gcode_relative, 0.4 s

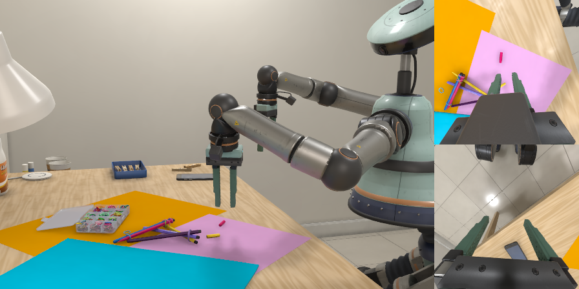R 453 29 124, 0 0 -100, 0 100 0, 80. L 335 516 75, 6 -15 -99, -93 -37 0, 24. Camera -229 1531 417, 49 -85 -17, -87 -50 0

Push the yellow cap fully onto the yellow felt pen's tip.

T2 G91 G1 X0.4 Y19.7 Z-4.5 A-2.0 B-0.5 C-16.1 S24.1
